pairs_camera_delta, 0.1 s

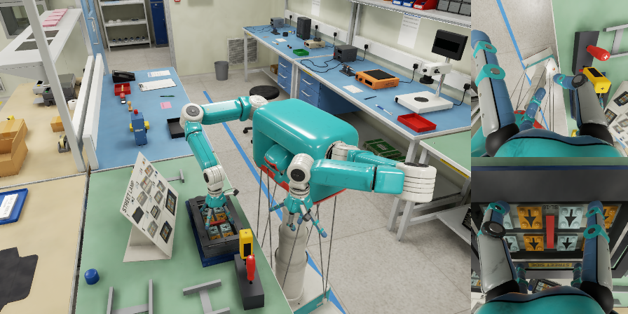R -79 252 1461, 2 85 53, -48 47 -74, 126, tips 0 -76 119, 76 0 123, 0 78 122, -79 0 121. L 194 213 1087, 4 84 53, -63 43 -65, 22, tips 0 18 123, 95 0 110, 0 -18 124, -96 0 108. Base. Camera 1071, -3 -85 -53

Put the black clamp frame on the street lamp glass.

R: position x=+1 y=+5 z=+5 rotation rx=+0.1 ry=+1.0 rz=-0.7 grip=-1 thumb thumb_x=+0 thumb_y=-14 thumb_z=-8 index index_x=+20 index_y=+0 index_z=-22 middle middle_x=+0 middle_y=+17 middle_z=-20 ring ring_x=-16 ring_y=+0 ring_z=-19 | L: position x=+0 y=+0 z=+0 grip=+1 thumb thumb_x=+0 thumb_y=-1 thumb_z=+0 index index_x=+2 index_y=+0 index_z=-2 middle middle_x=+0 middle_y=+0 middle_z=+0 ring ring_x=+1 ring_y=+0 ring_z=+0 | base forward=+0 left=+0 turn_left=+0.0
